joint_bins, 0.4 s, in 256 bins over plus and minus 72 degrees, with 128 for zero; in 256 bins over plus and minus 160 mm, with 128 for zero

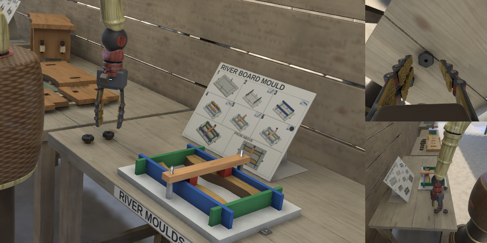R joints 4 20 54 95 0 11 -43, 455 -27 906, 0 0 -100, 63 -77 0, 54. Torso joints 419. Base. Camera -473 -1311 1464, 67 67 -32, 73 -67 10

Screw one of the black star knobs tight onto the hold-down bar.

128 135 130 123 131 124 124 76 128 128 128 128
